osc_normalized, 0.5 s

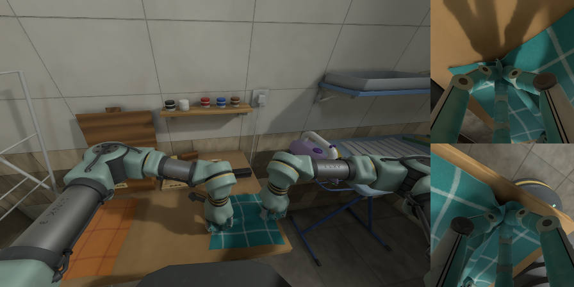R 402 -217 16, 0 0 -100, -100 -9 0, 1, tips 0 -7 147, 8 6 144, -4 8 146. L 374 -31 18, -1 0 -100, 100 9 -1, 2, tips 0 8 146, 6 -6 147, -8 -6 147. Base. Head -3 33. Camera 114 -6 532, 83 -5 -55, -6 -100 0

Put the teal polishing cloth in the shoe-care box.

[0.001, 0.001, 0.058, 0.000, 0.000, 0.000, 0.59, 0.000, 0.009, -0.008, -0.010, -0.006, -0.011, 0.003, -0.009, -0.005, 0.000, -0.001, 0.055, 0.000, 0.000, 0.000, 0.50, 0.000, 0.000, 0.000, 0.000, 0.000, 0.000, 0.000, 0.000, 0.000, 0.000, 0.000, 0.000, 0.000, 0.000]
